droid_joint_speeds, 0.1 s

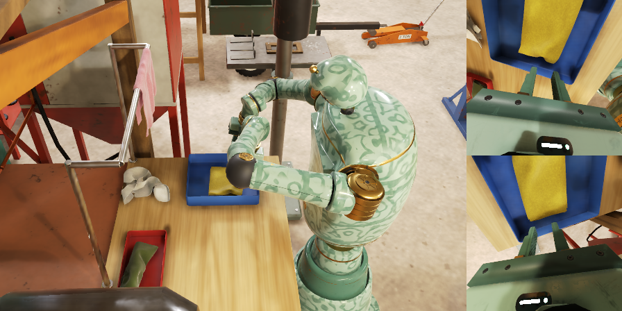R joints 52 52 -46 140 115 -140 33, 377 -223 120, 25 0 -97, 97 0 25, 30. L joints 107 -4 -103 104 110 -94 47, 377 -86 119, 25 0 -97, -97 0 -25, 30. Torso joints 330. Base. Camera 403 1072 1235, 0 -75 -66, -100 1 0

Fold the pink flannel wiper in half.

[0.00, 0.00, 0.00, 0.00, 0.00, 0.00, 0.00, 0.72, 0.00, 0.00, 0.00, 0.00, 0.00, 0.00, 0.00, 0.73, 0.000, 0.000, 0.000, 0.00]
